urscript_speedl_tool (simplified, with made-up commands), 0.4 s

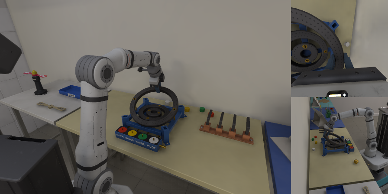R 66 385 910, 18 90 40, 31 -44 84, 27. Base. Camera 560, -2 43 90, 100 4 0

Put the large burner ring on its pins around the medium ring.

speedl(in_tool([-0.001, -0.012, 0.090, 0.31, 0.01, 0.00]), a=5)
rq_move(224)
set_base([0.000, 0.000, 0.000])
